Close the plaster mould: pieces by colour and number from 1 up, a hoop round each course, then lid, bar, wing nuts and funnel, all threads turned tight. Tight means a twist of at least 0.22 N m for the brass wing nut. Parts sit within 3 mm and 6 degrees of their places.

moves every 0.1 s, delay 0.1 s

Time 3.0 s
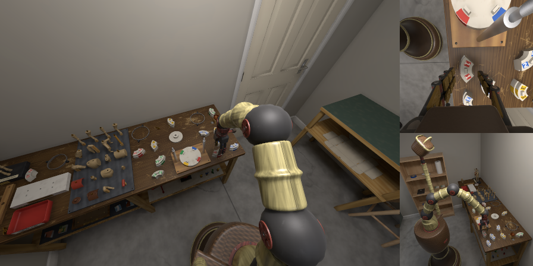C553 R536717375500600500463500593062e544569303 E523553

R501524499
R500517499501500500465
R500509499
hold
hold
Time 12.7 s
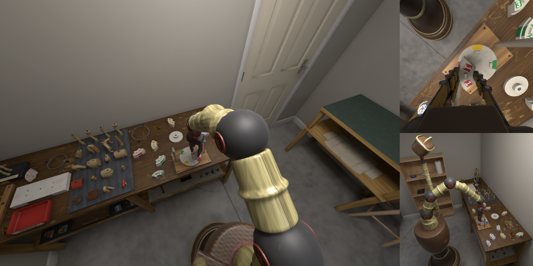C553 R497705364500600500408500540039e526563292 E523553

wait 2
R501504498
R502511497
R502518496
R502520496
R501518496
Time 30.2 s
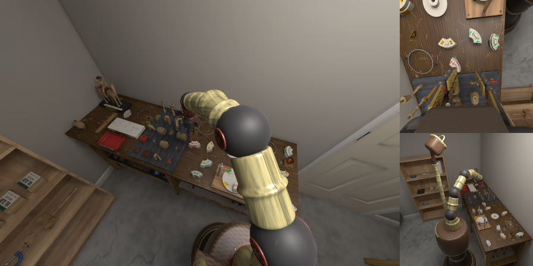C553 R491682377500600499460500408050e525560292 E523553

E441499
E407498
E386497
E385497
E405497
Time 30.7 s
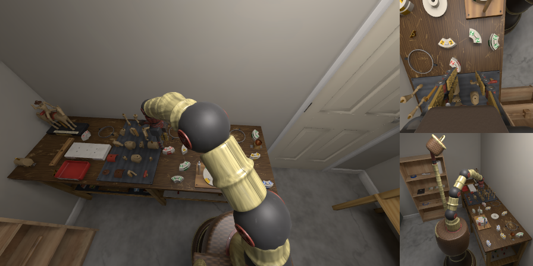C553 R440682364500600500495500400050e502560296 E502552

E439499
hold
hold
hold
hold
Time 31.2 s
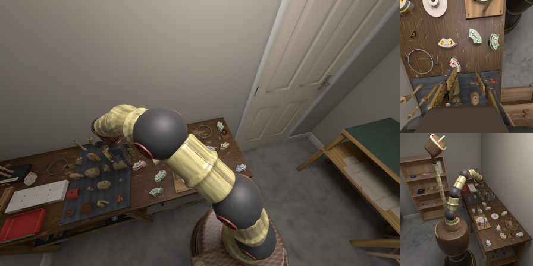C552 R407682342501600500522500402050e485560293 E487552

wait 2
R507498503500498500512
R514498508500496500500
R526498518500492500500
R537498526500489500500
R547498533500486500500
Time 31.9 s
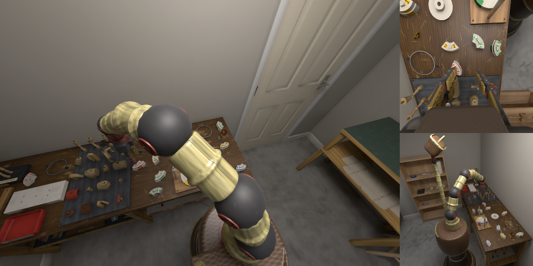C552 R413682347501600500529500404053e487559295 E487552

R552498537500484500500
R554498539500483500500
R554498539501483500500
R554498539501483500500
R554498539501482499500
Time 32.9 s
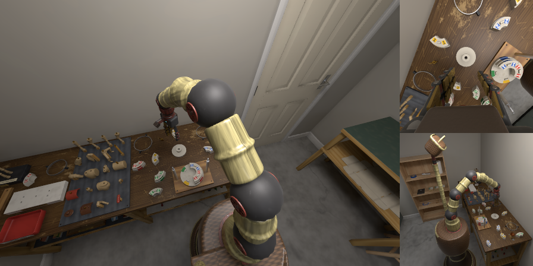C552 R464682385500600499577500437062e510555309 E487552

R554498539501483500500
R554498539501482500500
R554498539500482499500
R553498539501483499500
R553499539501483499500
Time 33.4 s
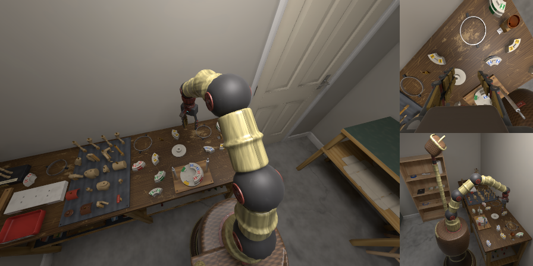C552 R488682403500600499592500460062e521558319 E487552

R554500538501483499500
R554501539501483499500
R554508539501483500500
R553517538500483500500
R551528536500484500500
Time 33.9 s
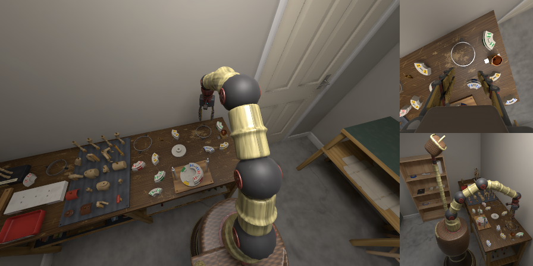C552 R517685425500600499600500492062e532565331 E487552

R548536535501485499500
R544544531501486499500
R539547528502487499500
R532545523502489500500
R524539517502492500500
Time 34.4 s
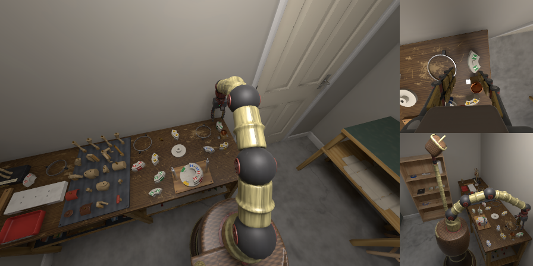C552 R539705441500600499599500517062e541584346 E487552

R513527509501495500500
R504516503501498499500
R499505500
hold
hold
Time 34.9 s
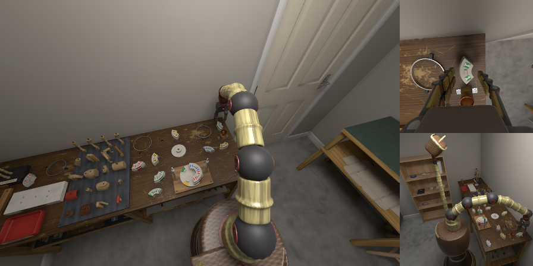C552 R544716445500600499597500523062e545594352 E487552

hold
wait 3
R498498498
hold
hold
hold
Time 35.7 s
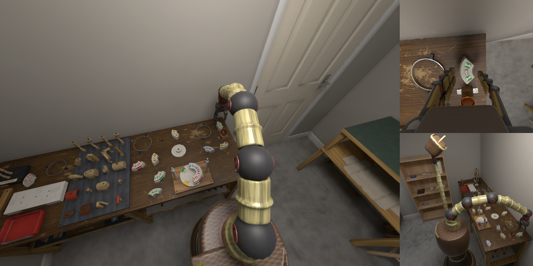C552 R543716445500600500597500523062e544594352 E487552

R500503496500499500500
R501509494500498500500
R501518494500498500500
R501521497500499500469
R500520498
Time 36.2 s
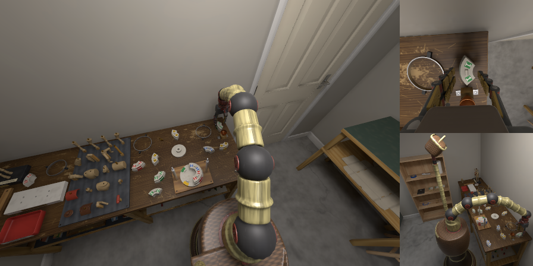C552 R544721443500600500597500525062e545596353 E487552

R500513500501500500465
R500505499
hold
hold
hold
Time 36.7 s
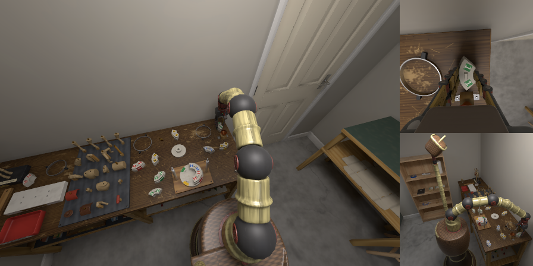C552 R544727443500600500597500525039e545599354 E487552

R499499499
hold
hold
R500497499
R500492499
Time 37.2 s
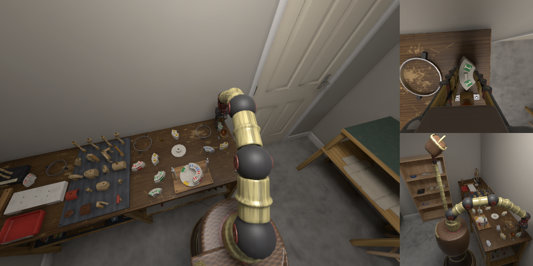C552 R544727443500600500597500525039e545599354 E487552

R500483498
R499466498
R497452495500501500500
R492447487500503500500
R485454475499505500500
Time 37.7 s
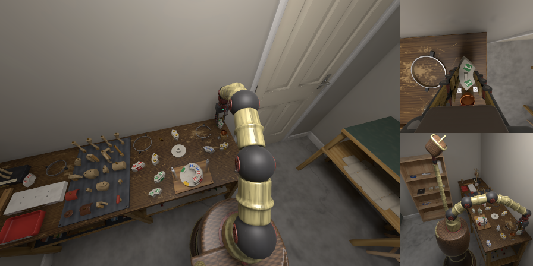C552 R543713442500600501597500524039e544592350 E487552

R476469462499507500500
R468481452499510500500
R464492445499512500500
R463496443499512501500
R463498442499512501500
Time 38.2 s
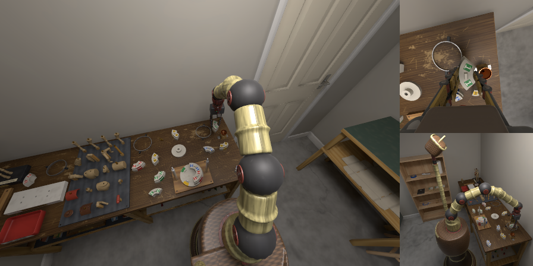C552 R531702424500600501599499511039e539572337 E487552

R464499442499512501500
R464498442499512500500
R464499442499512500500
R463498443499513501500
R464498443499513501500
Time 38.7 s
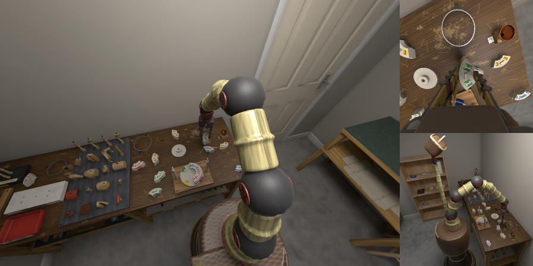C552 R511702393501600500599499487039e530560321 E487552

R464498443499512501500
R464499442499512501500
R464498442499512501500
R465498443499512501500
R466498445499512501500
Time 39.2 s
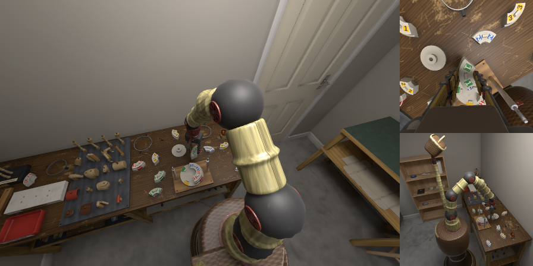C552 R493702365500600500594500466039e523552306 E487552

R468499448499511501500
R474499458499509500500
R481500470499507501500
R489503484499504501500
R496506493
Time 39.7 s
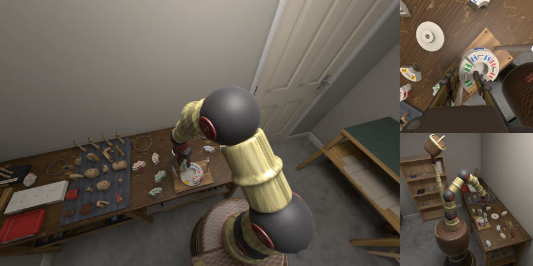C552 R480703345500600500588500452039e517549295 E487552

R500505498
hold
hold
hold
hold
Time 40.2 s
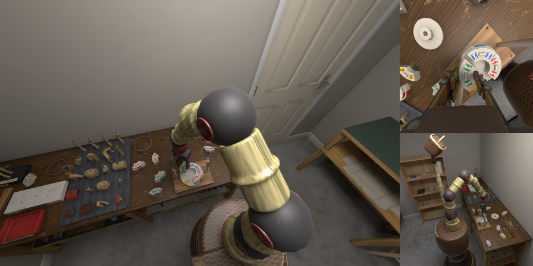C552 R479705343500600499587500451039e516550295 E487552

hold
R502498500
R503498500
hold
hold
hold
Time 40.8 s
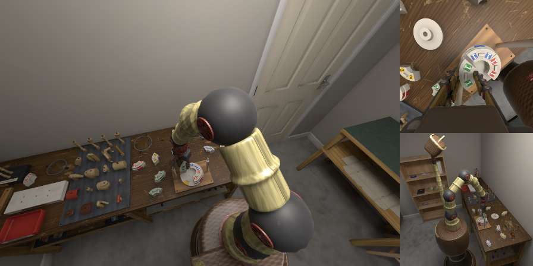C552 R479705344500600499587500451039e516550295 E487552

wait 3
R502503501
R503508501500501500500
R503516501
R503521499
R503521498
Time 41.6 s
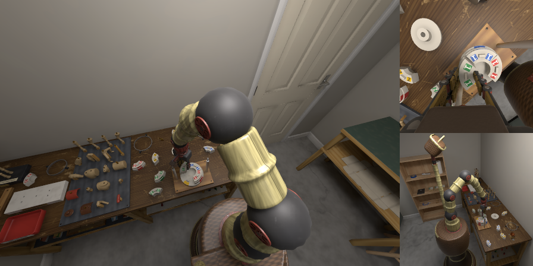C552 R480709344500600499587500451039e515552297 E487552

R503516498
R502510499
R502506499
R501503499
hold
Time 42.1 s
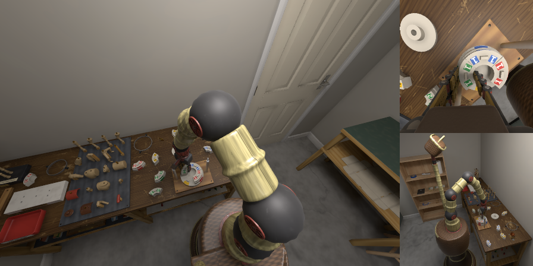C552 R481717344500600499587499451039e512556302 E487552

hold
R501500499500500500510
R501499499
hold
hold
hold
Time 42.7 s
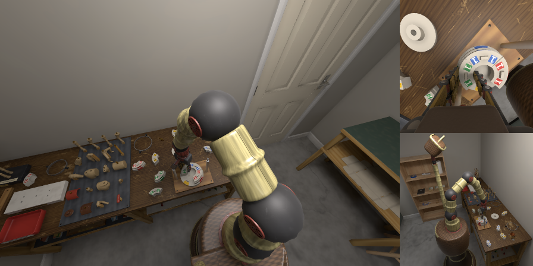C552 R480717344501600499587499451041e511557302 E487552

R501498499
hold
hold
hold
R501492499
R501485499501500500513
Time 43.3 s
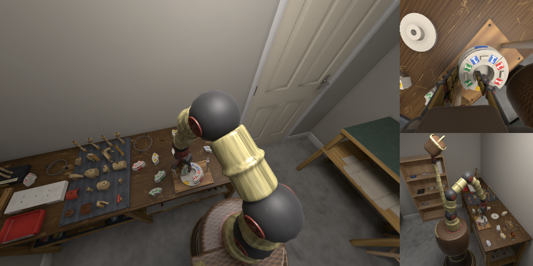C552 R481717344501600499587499451049e512556302 E487552

R501479500
R501478501500499500500
R497484510500496500500
R494492521500492500500
R489498536500487500500
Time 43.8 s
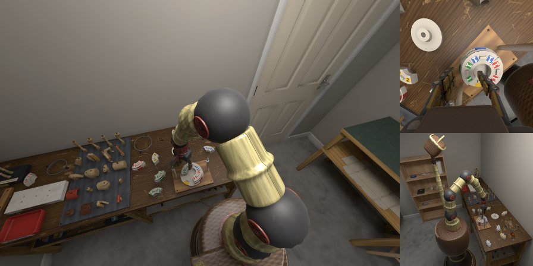C552 R479709347501600500589500454062e514552298 E487552

R485499547499483500500
R482498556500480500500
R481498558500479501500
R482497559501478501500
R482498559501478501500
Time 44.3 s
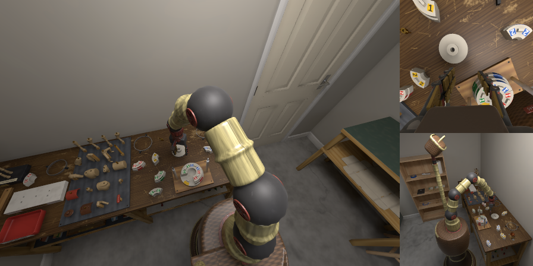C552 R472709369501600499598499480062e510560311 E487552

R481498560501478500500
R481498560501478500500
R480498560502478501500
R481498559502478501500
R482499556501479501500
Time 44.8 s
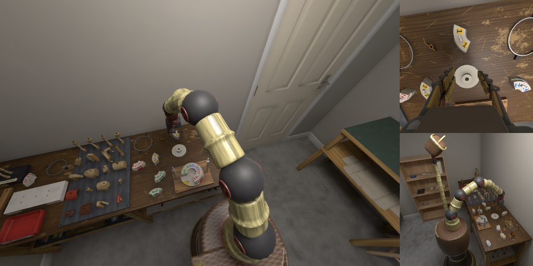C552 R462709399501600499598500519062e504574327 E487552

R484500552501481501500
R487508541501485501500
R491514528502489500500
R496515514502494500500
R499510505
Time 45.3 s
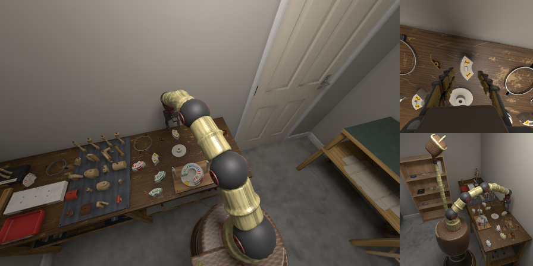C552 R454713422501600499588500548062e499593339 E487552

R501504500501500501500
hold
hold
R502505497500497500500
R504512494500495500500
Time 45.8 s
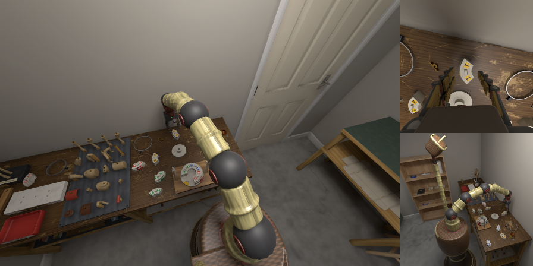C552 R454716424500600500587500549062e499596341 E487552

R504520494
R502522497500499500469
R501521498
R501516499500500501465
R501506499
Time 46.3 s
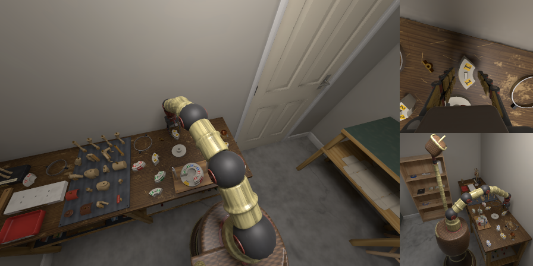C552 R455726422500600499585500553060e498601342 E487552

hold
hold
hold
hold
hold
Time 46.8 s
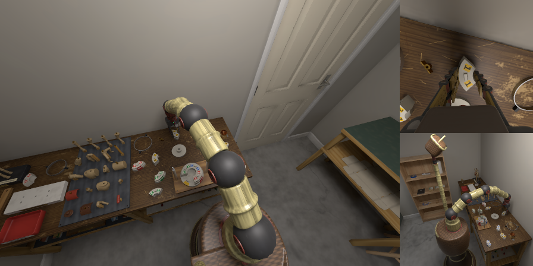C552 R455727422500600500585501553040e498602343 E487552

hold
R502497499
R502491499
R503482498500499500500
R509465491501498500500
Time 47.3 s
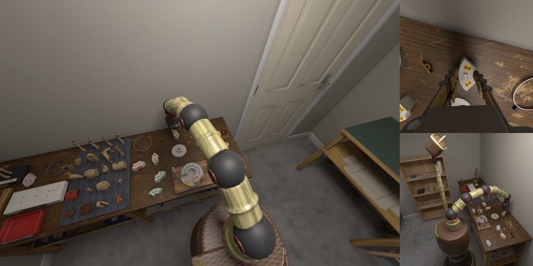C552 R455726422500600500585501553039e498601342 E487552

R517452482500497500500
R527447469500495500500
R534452458499493499500
R538467449499492499500
R538480444499491499500
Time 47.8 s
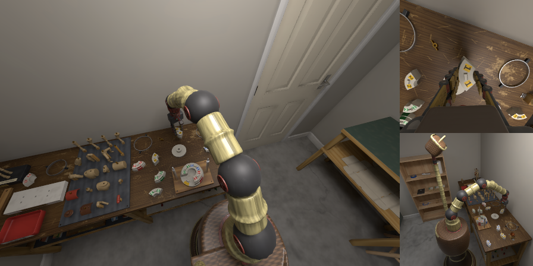C552 R466705409499600501580500560039e506579332 E487552

R535493441499491499500
R531497440499491499500
R527499437498490499500
R523498436498490500500
R519498435499490500500
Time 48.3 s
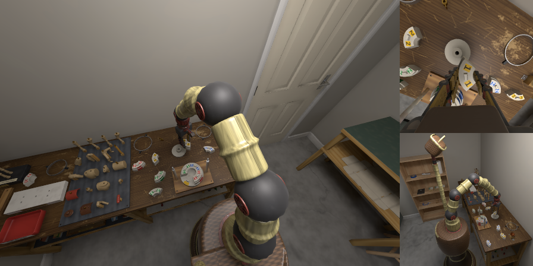C552 R480702383500600501571499571039e515560314 E487552

R515498434499491500500
R510499432499491499500
R506499432499491499500
R502499433499491500500
R499498437499491500500
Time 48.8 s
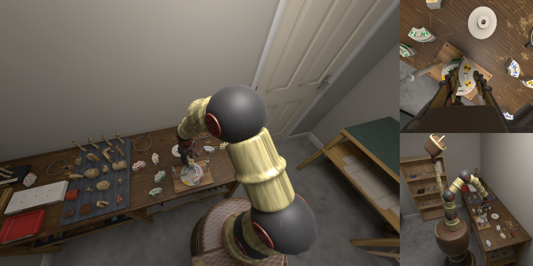C552 R486702347500600501557499582039e520549296 E487552

R498499449499493500500
R497501463499495500500
R498504480
R499506492
R501505498
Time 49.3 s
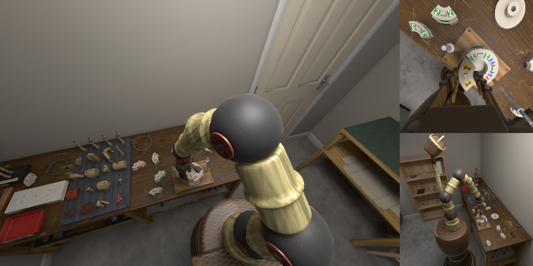C552 R484703328500600501549499587039e521546285 E487552

hold
hold
hold
hold
hold
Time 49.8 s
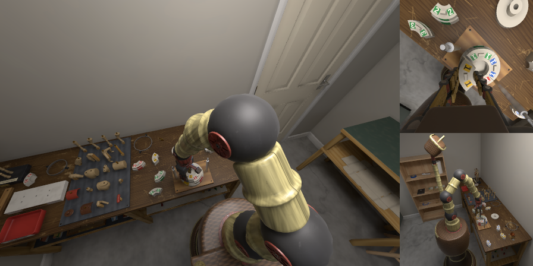C552 R485705328500600500549500587039e520546285 E487552

hold
hold
hold
R501504500
R501512500
R501520501
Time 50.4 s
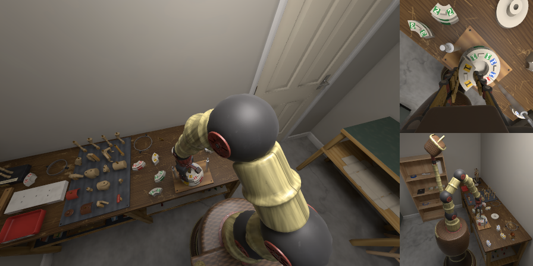C552 R484705328500600500549500587039e520547286 E487552

R501522502
R502520502500499501500
R502516500
R502510499
R502507499
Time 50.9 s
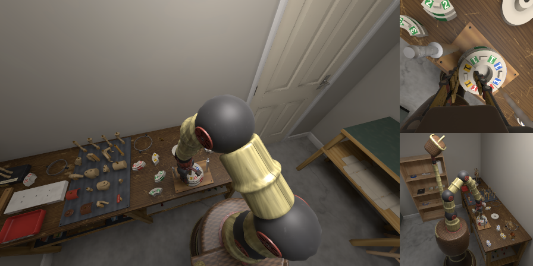C552 R485716329500600500549500587039e515553293 E487552

R501503500
hold
hold
R501500499500500500510
R501499499
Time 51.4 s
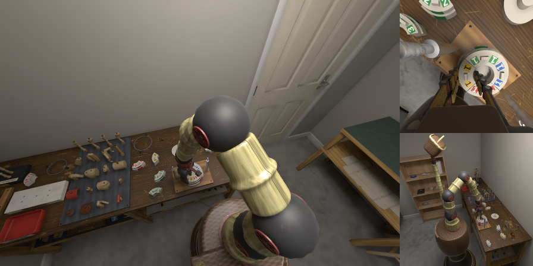C552 R484718329500600500549500587039e514554295 E487552

hold
hold
R501498499
hold
hold
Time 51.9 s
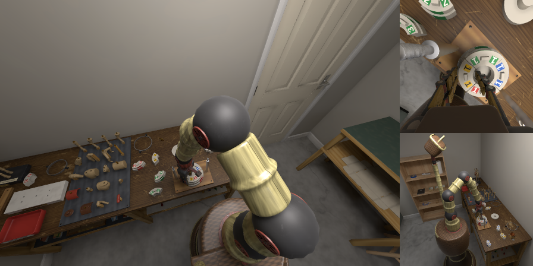C552 R485718329500600500549500587050e514554294 E487552

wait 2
R501492499
R501483499500500500478
R501468499
R502455499
R501443500
